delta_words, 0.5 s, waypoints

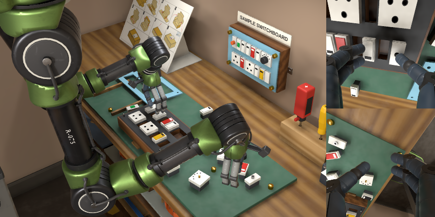R 141 841 843, 0 100 1, -43 0 -90, 33, tips 0 -26 145, 12 24 147, -12 24 146. L -82 914 1276, 9 99 -14, -53 16 83, 49, tips 0 33 146, 12 -33 147, -12 -33 147. Base. Camera 1006, -3 59 81, 100 6 0

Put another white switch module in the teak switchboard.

R right 35 up 1 near 52 cw 8 open 1t500500500i500500500m500500500 L right 74 up 17 near 74 tipaway 4 cw 19 tipright 1 open 9t500505499i500496500m500496500 B500500500
